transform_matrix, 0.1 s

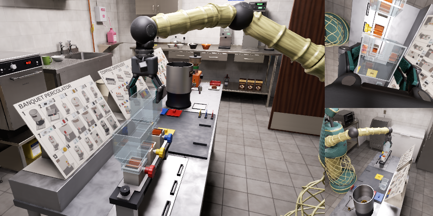R 858 98 346, -1 1 -100, 100 -8 -1, 88. Base. Camera 642 829 614, 19 -91 -38, -98 -21 0
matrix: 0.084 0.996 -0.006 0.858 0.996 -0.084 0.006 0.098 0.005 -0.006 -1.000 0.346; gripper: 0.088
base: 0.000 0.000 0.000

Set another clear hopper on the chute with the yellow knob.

matrix: 0.084 0.996 -0.006 0.848 0.996 -0.084 0.009 0.136 0.008 -0.007 -1.000 0.341; gripper: 0.076
